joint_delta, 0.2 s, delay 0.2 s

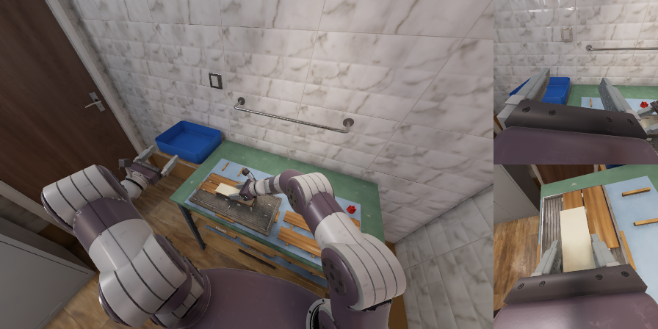R joints -25 30 49 65 -86 -38 -132, 490 166 94, 18 77 -62, 97 -24 -1, 57. L joints 60 -4 60 90 -70 -82 -160, 442 431 333, 98 -16 7, -14 -97 -21, 94. Torso joints 697. Base. Camera 22 18 757, 70 14 -70, 19 -98 0

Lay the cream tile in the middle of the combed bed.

R501528513475522498473490 B500500500
